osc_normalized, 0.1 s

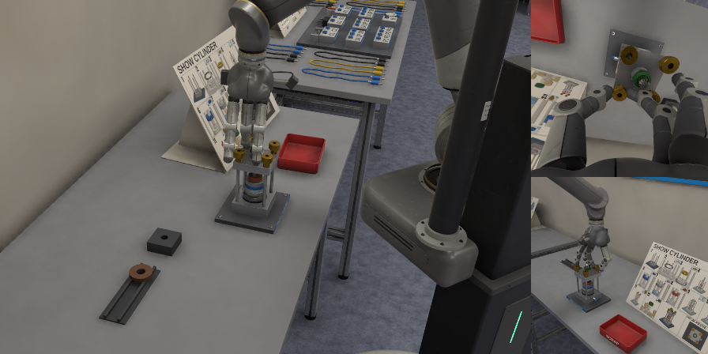R 434 275 177, 0 0 -100, -81 59 0, 19, tips 0 -22 175, 30 95 176, 0 20 178, -30 102 174. Base. Camera -653 909 824, 72 -46 -51, -51 -86 6

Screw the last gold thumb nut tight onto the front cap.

[0.000, 0.002, -0.004, 0.000, 0.000, -0.146, 0.95, 0.000, 0.000, 0.000, 0.000, 0.000, 0.000, 0.000, 0.000, 0.000, 0.000, 0.000, 0.000, 0.000, 0.000, 0.000]
